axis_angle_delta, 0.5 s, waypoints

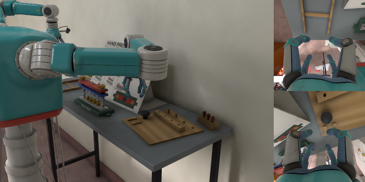R 424 -218 116, 0 0 -100, -96 -27 0, 52, tips 0 -33 123, 33 0 123, 0 33 123, -33 0 123. L 334 367 219, 0 -1 -100, 70 -71 0, 67, tips 0 40 123, 40 0 123, 0 -40 123, -41 0 123. Base. Camera -266 -1102 506, 59 74 -32, 78 -62 -1

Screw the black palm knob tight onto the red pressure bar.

right position: 2.3 -4.4 -3.9; rotation: 0.00 -0.01 1.00 28.3; gripper: 5.2; thumb: 0.0 0.0 0.0; index: 0.0 0.0 0.0; middle: 0.0 0.0 0.0; ring: 0.0 0.0 0.0
left position: 0.0 0.0 0.0; gripper: 6.7; thumb: 0.0 0.0 0.0; index: 0.1 0.0 0.0; middle: 0.0 0.0 0.0; ring: 0.0 0.0 0.0
